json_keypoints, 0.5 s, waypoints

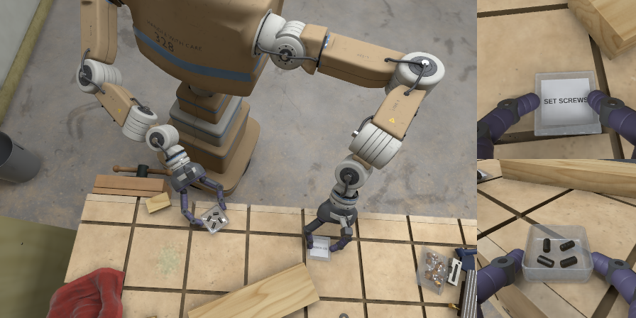R 474 268 16, 47 81 -36, 87 -50 0, 54, tips 0 -35 146, 0 36 146. L 427 575 16, 61 20 -76, 30 -96 -1, 43, tips 0 36 145, 0 -23 146. Camera 567 340 733, -35 -9 -93, -41 91 6
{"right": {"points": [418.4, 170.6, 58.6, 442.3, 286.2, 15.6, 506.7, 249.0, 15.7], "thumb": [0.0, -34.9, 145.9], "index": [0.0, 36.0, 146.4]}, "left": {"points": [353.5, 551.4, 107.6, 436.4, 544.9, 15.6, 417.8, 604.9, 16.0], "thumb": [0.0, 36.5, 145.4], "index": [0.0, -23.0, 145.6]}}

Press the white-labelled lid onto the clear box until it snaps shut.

{"right": {"points": [418.6, 170.8, 58.5, 449.0, 282.6, 15.5, 500.5, 252.9, 15.6], "thumb": [0.0, -20.7, 142.7], "index": [0.0, 15.3, 141.6]}, "left": {"points": [353.9, 534.5, 150.3, 434.2, 529.1, 58.1, 423.3, 576.1, 58.4], "thumb": [0.0, 16.3, 141.0], "index": [0.0, 4.4, 134.2]}}
